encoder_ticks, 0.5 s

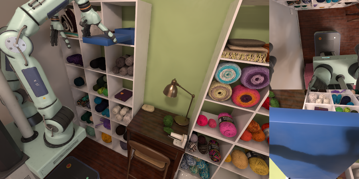R joints 71 -32 49 70 -24 117 -146, 420 -263 801, 49 -1 -87, 1 100 0, 152, tips 0 -106 167, 15 107 166, -15 104 169. L joints -36 17 -18 53 -83 157 34, 490 225 708, 0 0 -100, 0 -100 0, 152, tips 0 92 177, 15 -91 178, -15 -91 178. Torso joints 593. Camera -235 -813 922, 79 36 -49, 44 -90 4
2856,1688,2611,2840,1778,3385,386,152,0,-106,167,15,107,166,-15,104,169,1643,2245,1843,2651,1105,3830,2440,152,0,92,177,15,-91,178,-15,-91,178,593

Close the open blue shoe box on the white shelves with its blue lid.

2839,1680,2592,2849,1805,3353,400,152,0,-93,174,15,99,170,-15,88,176,1643,2244,1843,2652,1105,3830,2440,152,0,92,177,15,-91,178,-15,-91,178,593
